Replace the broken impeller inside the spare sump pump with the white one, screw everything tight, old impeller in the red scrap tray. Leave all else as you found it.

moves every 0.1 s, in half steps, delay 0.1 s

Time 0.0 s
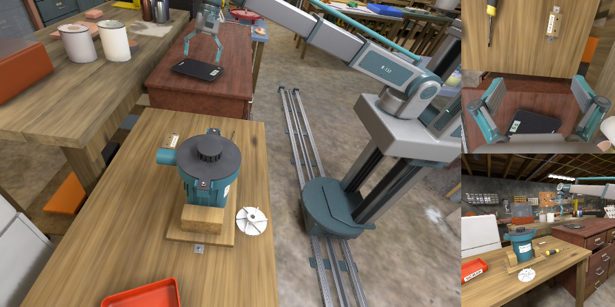C544 R481578449486597480402483487096e513530461

hold
R500496500
R500484500e500482500
R500464500e500464500
R500446500e500446500
R500436500e500436500
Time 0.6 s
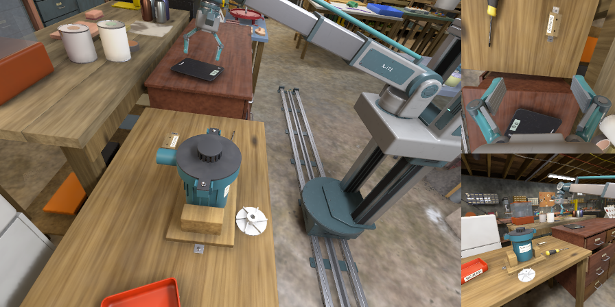C544 R481574449486597480402483487096e513525461

R500430500e498432499
R500432500e498434499
R500440500e500440500
R500446500e500446500
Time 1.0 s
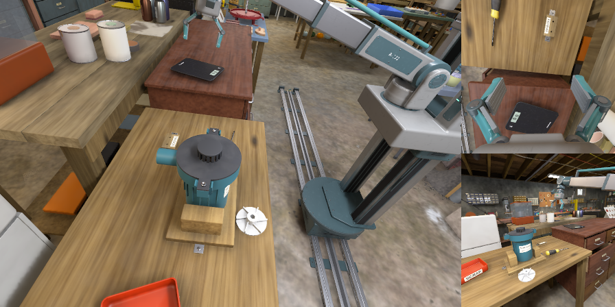C544 R481563449486597480402483487096e513514461

R500456500e500454500
R500470500e501468498
hold
hold
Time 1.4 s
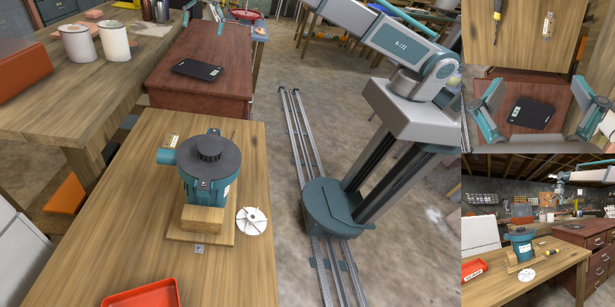C544 R481556449486597480402483487096e513508461

hold
hold
hold
B500503500
B500511500
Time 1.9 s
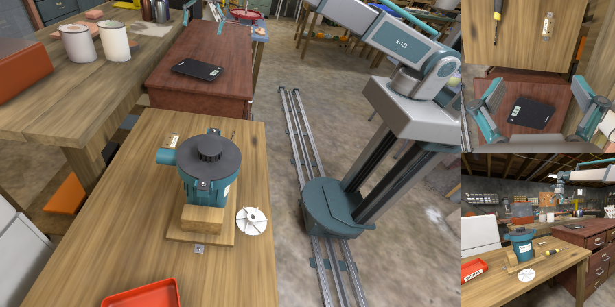C544 R481556449486597480402483487096e513508460

B500523500
B501535500
B501546500
B500554501
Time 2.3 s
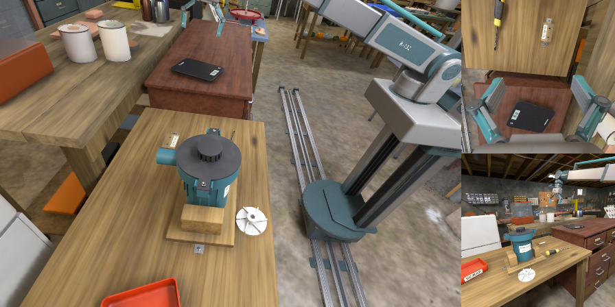C544 R480556439486597480402483487096e512508447

B500561501
B501565500
B501568500
B501568500
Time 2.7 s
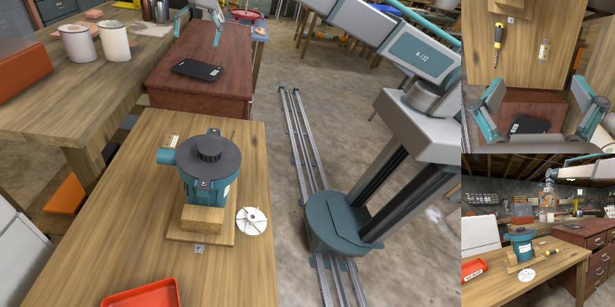C544 R479556416486597480402483486096e511508428

B501567501
B501563501
B501556500
B501548500
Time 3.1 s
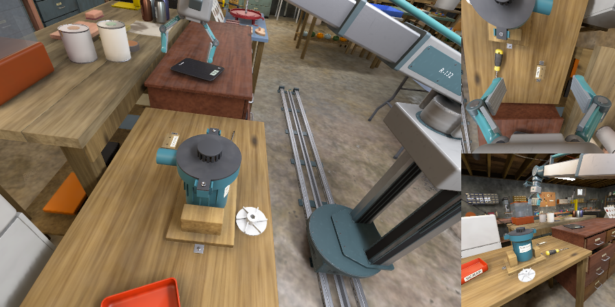C544 R477556384486597480402483486096e509508393

B500539500
B500529500
B501517500
hold
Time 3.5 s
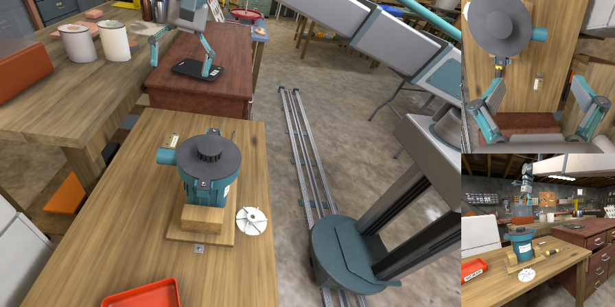C544 R476556369486597480402483486096e508508380

hold
hold
hold
hold
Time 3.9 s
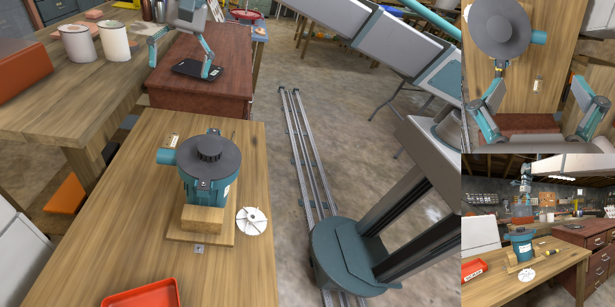C544 R476556369486597480402483486096e508508381

hold
R504508509503490502460
R506520520507476504460
R512540541510456506460
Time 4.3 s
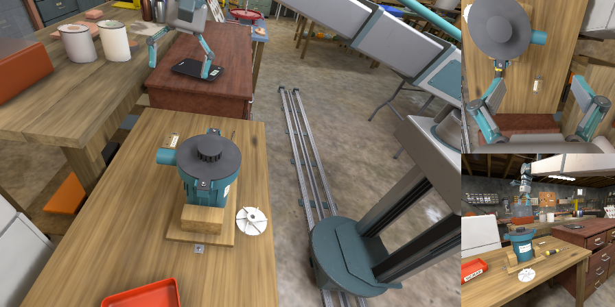C544 R476556369486597480403482485096e508508381

R517554556515438507500
R520566570518424509467
R522570573520416510500
R526574571519412507500
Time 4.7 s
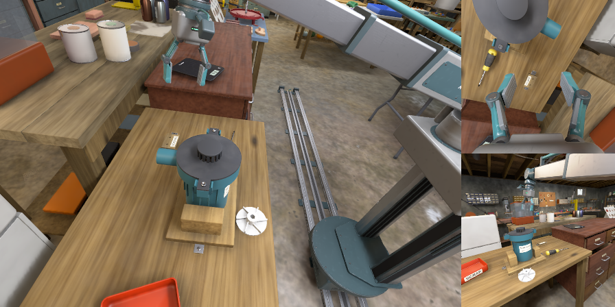C544 R479565379488598484416481449055e511517388

R529576566518410505500
R532580558518410505500
R535582549517410504500
R538584541517410504500
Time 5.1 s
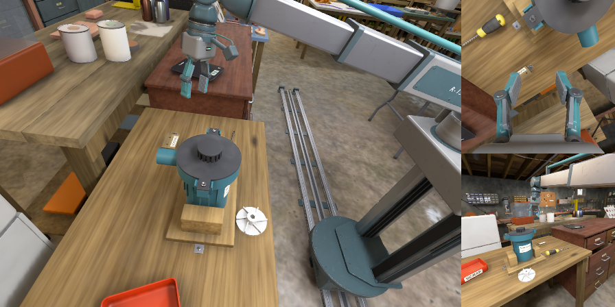C544 R484579390491599489455486412055e514529395

R541584536516410501500
R543586530516410501500
R544588524516410501500
R548590519516408501500
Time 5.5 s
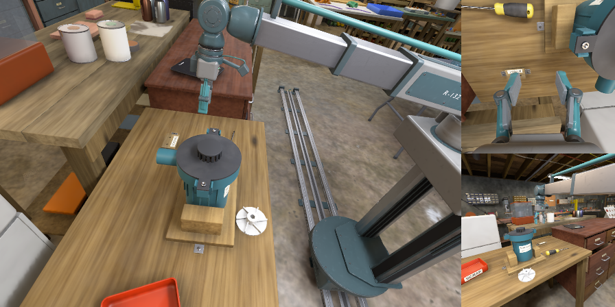C544 R491593396495600495505495400055e519541397

R548592514514408500500
R550592511514408497500
R551592509512410496500
R551592509512410493500
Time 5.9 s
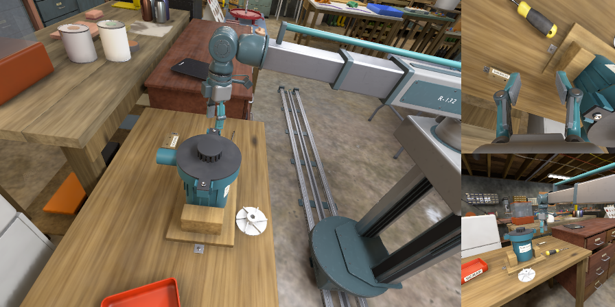C544 R499609398497600501556502417055e527555396

R550590508510410492500
R548586507511414490500
R543580506508420491500
R536562507507438493500
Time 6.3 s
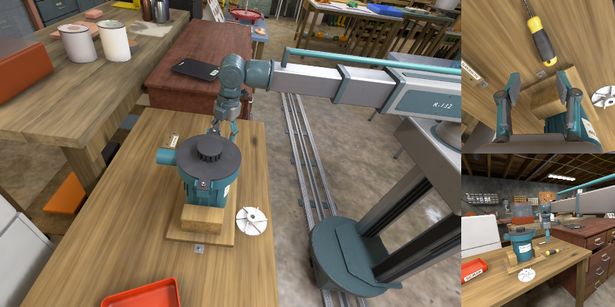C544 R507624399500600506590503456055e533568394

R526544505504454493500
R515524502
R506512502501488498500
hold
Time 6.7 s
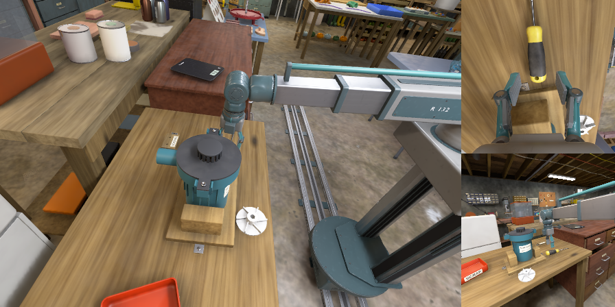C544 R512632400501600509598500480055e536573393

R500500500
hold
hold
R498518503
R498538506
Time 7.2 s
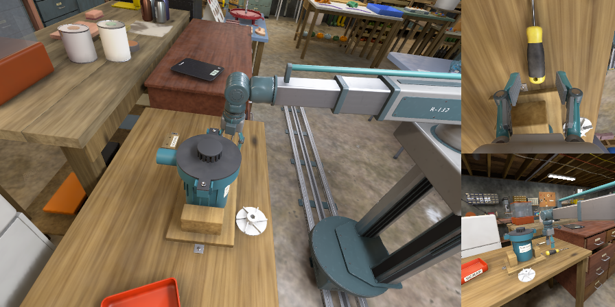C544 R512633400501600509598501481055e536574393

R497562512
R496576514501498498500
R497570512
R498556506
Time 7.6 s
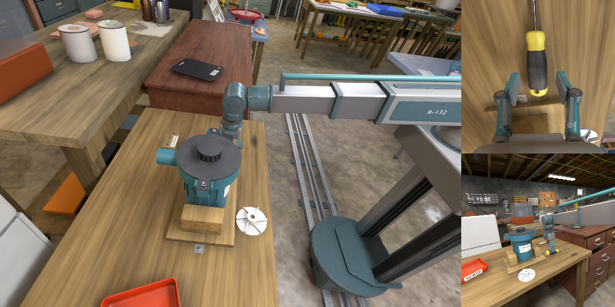C544 R511644402502600509598500482055e535584395

R501532503
hold
hold
hold
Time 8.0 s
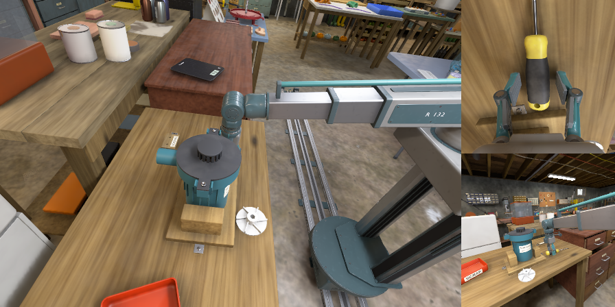C544 R511648403502600509598500482055e535587395

R500498500500500500460
R500500500500500500460
R500500500500500500460
R500500500500500500460
R500500500500500500460
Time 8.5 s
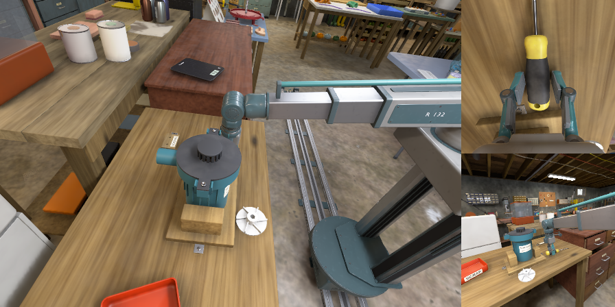C544 R511648403502600509598500482036e535587395

R500500500500500500490
R500500500500500500490
R500500500500500500490
hold
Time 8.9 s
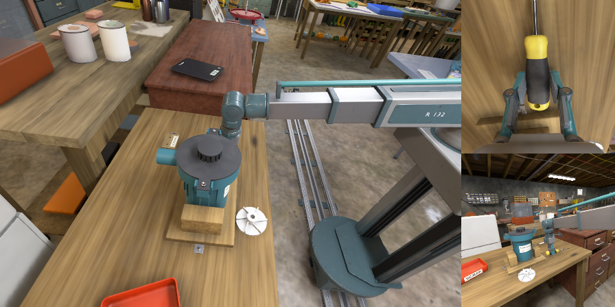C544 R511648403502600509598500482035e535587395

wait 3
R500492500499512502500
R500480500501528503500
R500464500500552504500
R500452500500570504500
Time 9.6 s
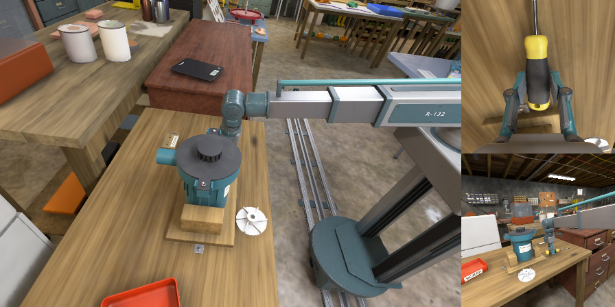C544 R511645403502600509595501469035e535585396

R500442500498586506500
R499436502500594507500
R497436508500598507500
R496438514500598507500
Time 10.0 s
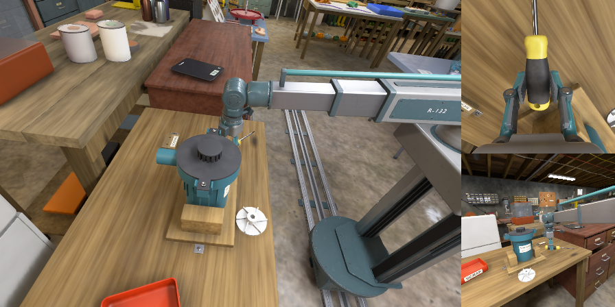C544 R511637403502600507572504430035e535578396

R490442522498600506500
R489446529498600506500
R486450536498600506500
R484452540500600504500
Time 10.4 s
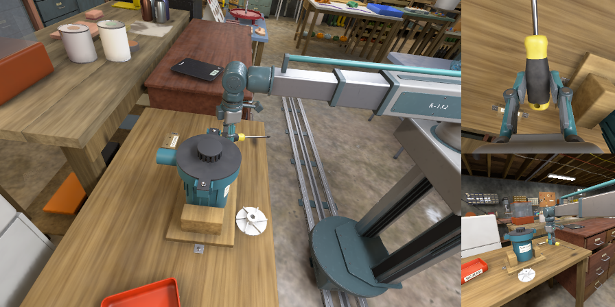C544 R510627407501600505521505402035e534569400

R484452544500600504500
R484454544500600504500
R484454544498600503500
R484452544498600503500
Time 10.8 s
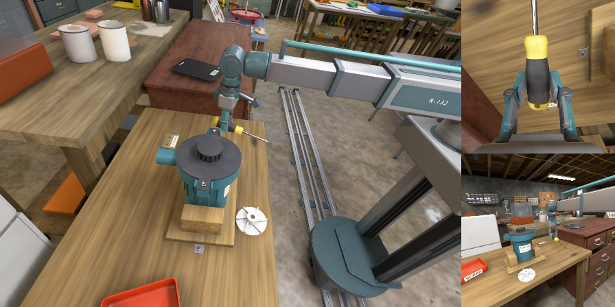C544 R507618415501600504456504410035e531561408

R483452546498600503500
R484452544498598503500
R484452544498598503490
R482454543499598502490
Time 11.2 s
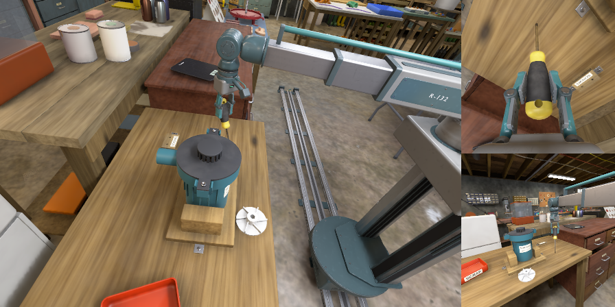C544 R504610422501600501414501449033e528554416

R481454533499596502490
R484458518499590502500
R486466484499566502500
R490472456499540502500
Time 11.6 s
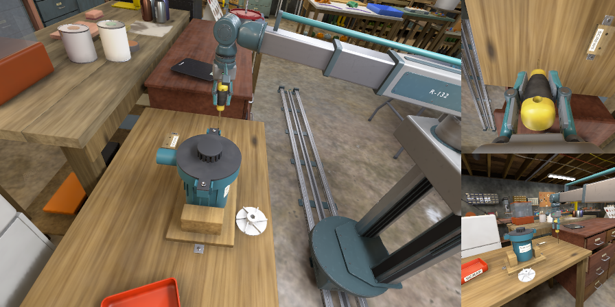C544 R501602426500600500400500499033e525548420

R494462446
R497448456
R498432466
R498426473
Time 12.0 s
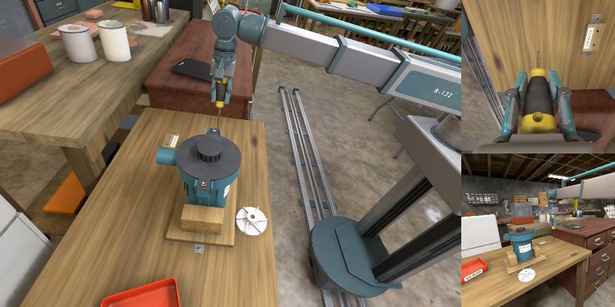C544 R500596419500600500400500507032e525543414

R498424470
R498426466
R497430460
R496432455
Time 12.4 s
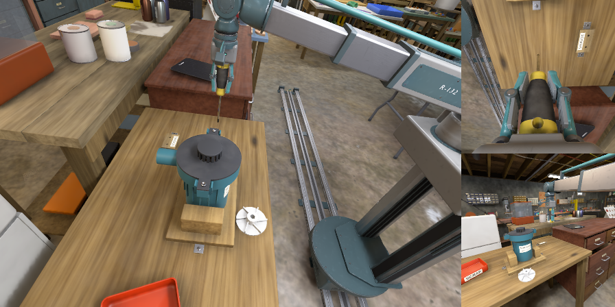C544 R500582412500600500400500506032e524530408

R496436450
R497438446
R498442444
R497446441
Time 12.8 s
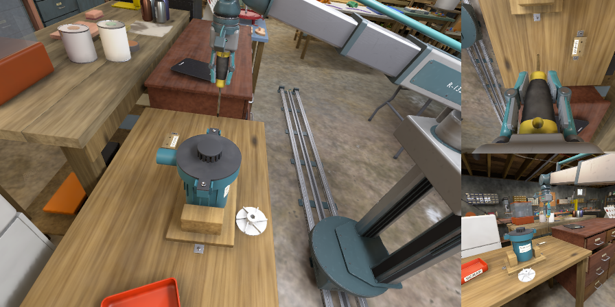C544 R499571404500600500400500506032e523520401

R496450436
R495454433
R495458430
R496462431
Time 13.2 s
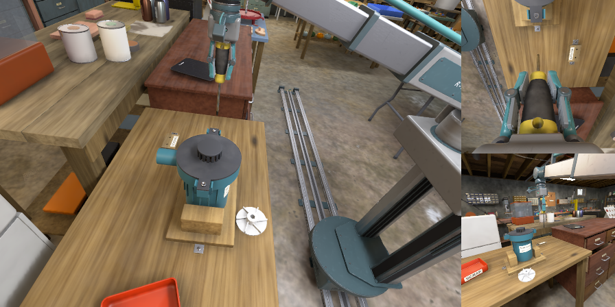C544 R498564394500600500400500506032e523515394

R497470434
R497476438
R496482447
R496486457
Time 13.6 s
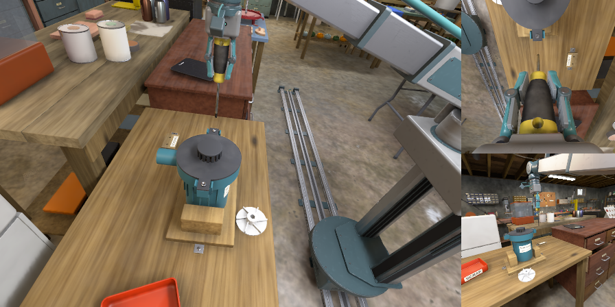C544 R498559383500600500400500506032e522510384

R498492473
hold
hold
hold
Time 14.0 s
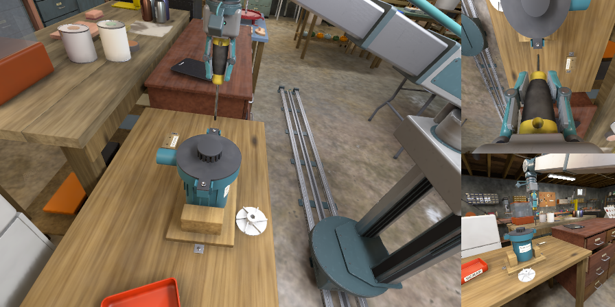C544 R497558378500600500400500506032e521508379

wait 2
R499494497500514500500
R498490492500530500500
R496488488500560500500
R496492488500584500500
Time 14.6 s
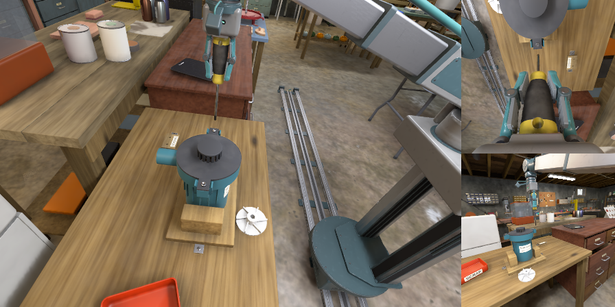C544 R497557378500600500401500517032e521507378

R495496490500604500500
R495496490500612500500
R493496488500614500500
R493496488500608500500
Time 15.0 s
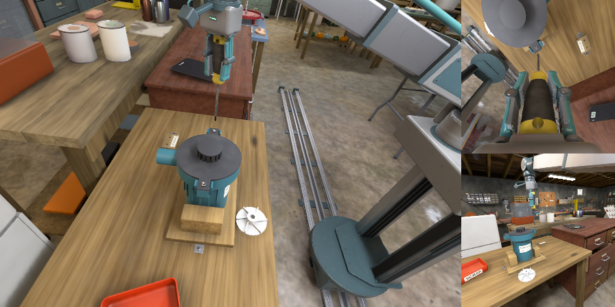C544 R496556376500600500422500563032e520507377

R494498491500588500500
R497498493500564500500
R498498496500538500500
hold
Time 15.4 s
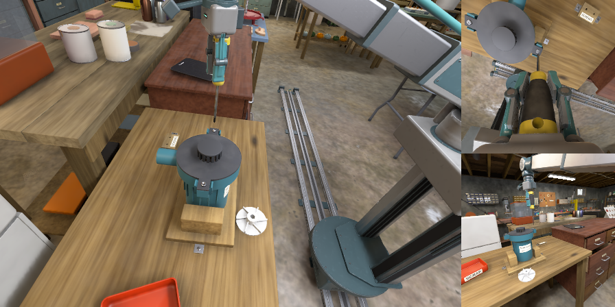C544 R495556374500600500466500594032e519506375

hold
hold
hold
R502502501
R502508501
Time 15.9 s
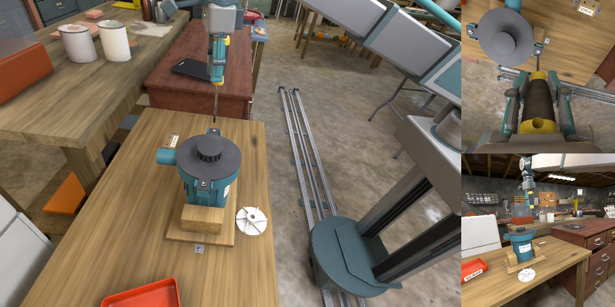C544 R495555374500600500474500596032e519506375

R502512501
R500514500
R501514498
R503514499
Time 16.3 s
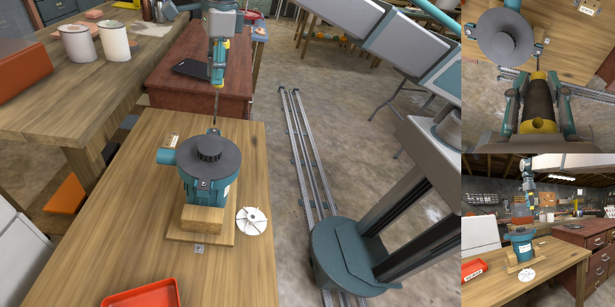C544 R495558374500600500473500596032e519508375

R503514499
R502512501
R500512500
R500512500
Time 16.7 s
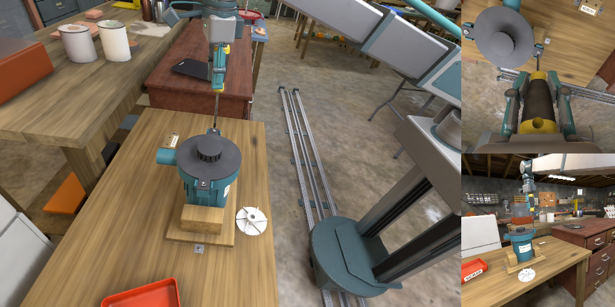C544 R496560374500600500473500596032e520510375

R500514500
R500514500
R500514500
R500500500
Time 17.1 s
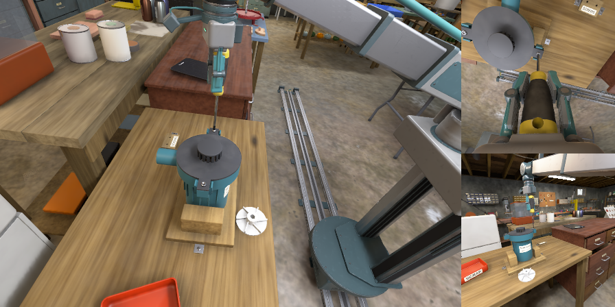C544 R496562374499600500473500596032e520512375

hold
hold
hold
hold
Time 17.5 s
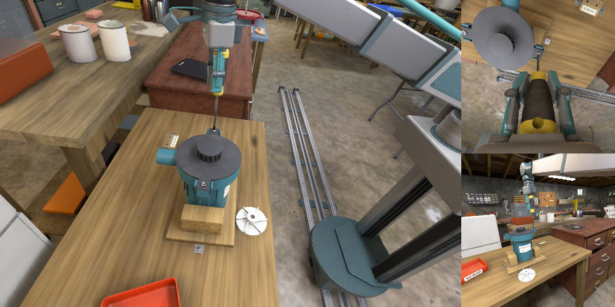C544 R496562374500600500473500596032e520512375

hold
R502500501500492500500
R503502499500452500500
R505506496500404500500
R504506493501366498500
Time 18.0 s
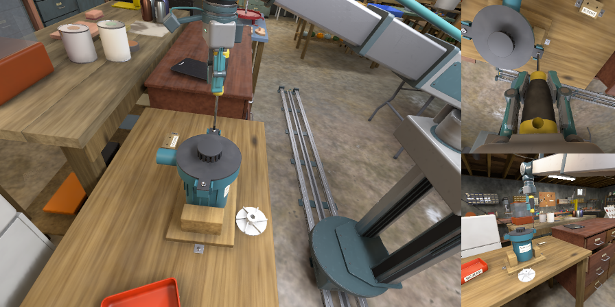C544 R496562374499600500467500594032e520512375

R506506494501352498500
R507506497501348498500
R508506498501346498500
R509506501501346498500
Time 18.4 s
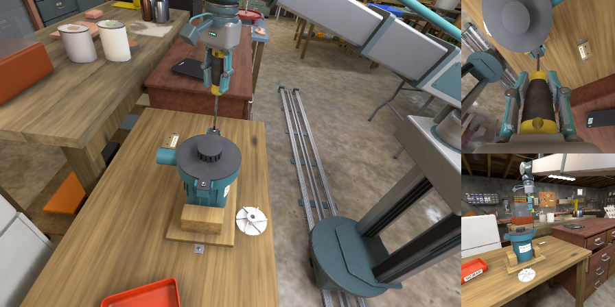C544 R497562373499600500405500531032e521512374

R508506503501346498500
R508504505500348500500
R507504507500348500500
R506504509500348500500
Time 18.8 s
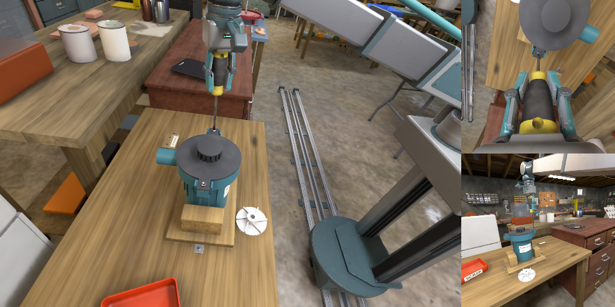C544 R498562373500600499417499445032e523512375

R505504508503354499500
R502504504503396499500
R500504504501444498500
hold
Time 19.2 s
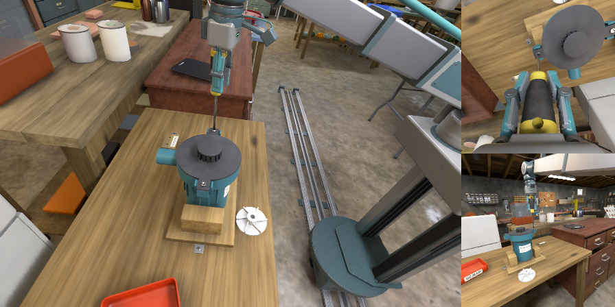C544 R499562374500600500477500403032e523512375

hold
hold
hold
R503506502502452501500
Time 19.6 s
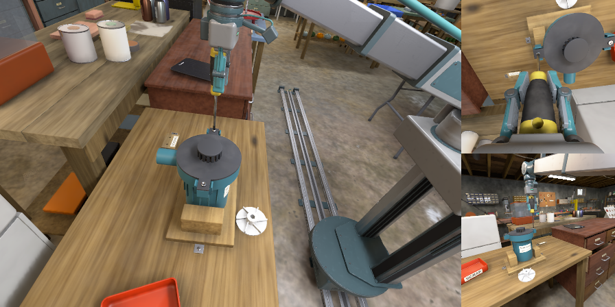C544 R499562375500600499482499402032e523512376

R501506506502402501500
R499506509500362500500
R496506510501350498500
R495506508501348498500
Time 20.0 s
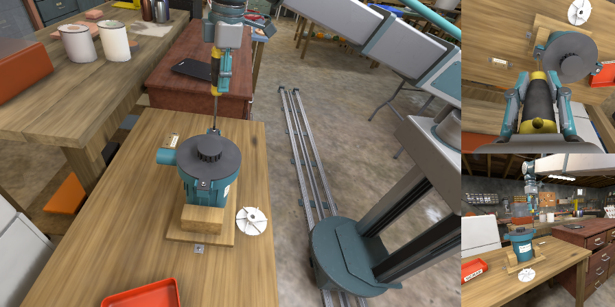C544 R499562376500600499546500411032e523512377

R491506506501346498500
R490506505501346498500
R489506502501346498500
R491506504500348500500
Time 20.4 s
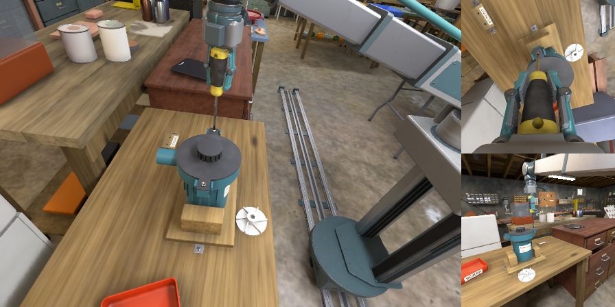C544 R498562377500600500598500480032e521512377

R491506499500348500500
R492506497500346500500
R493506496500346500500
R494506494500346500500
